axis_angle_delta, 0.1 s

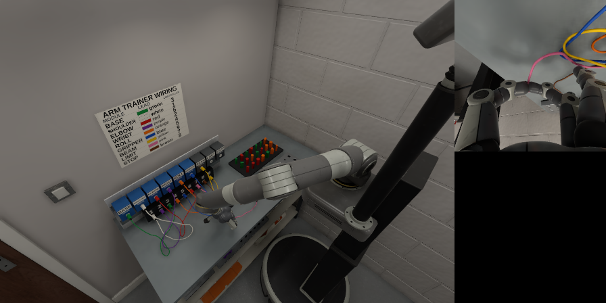R 389 336 56, -12 -49 -86, 92 -38 9, 0, tips 0 -14 158, 30 92 177, 0 5 162, -30 91 177. Base. Camera -53 759 1084, 56 -49 -67, -68 -74 -2

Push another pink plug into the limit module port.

position: 0.0 0.0 0.0; thumb: 0.0 0.1 -0.3; index: 0.0 1.5 -0.7; middle: 0.0 -0.2 -0.6; ring: 0.0 1.3 -0.6
base: 0.0 0.0 0.0
